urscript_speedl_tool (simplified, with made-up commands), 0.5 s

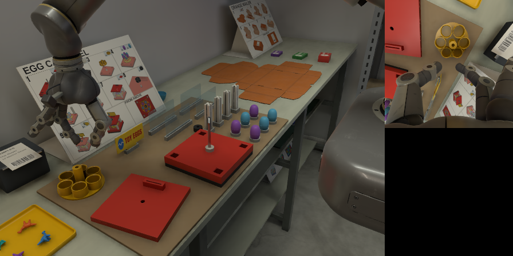R -281 387 678, -2 100 0, -96 -2 29, 31, tips 0 -28 176, 30 124 157, 0 26 178, -30 124 157. Base. Camera 1314, -2 48 88, 100 4 0

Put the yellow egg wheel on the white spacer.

speedl(in_tool([0.048, 0.011, 0.014, -0.01, -0.04, 1.39]), a=5)
rq_move(203)
set_thumb([0.000, 0.000, 0.000])
set_index([0.000, 0.000, 0.000])
set_middle([0.000, 0.000, 0.000])
set_ring([0.000, 0.000, 0.000])
set_base([0.000, 0.000, 0.000])
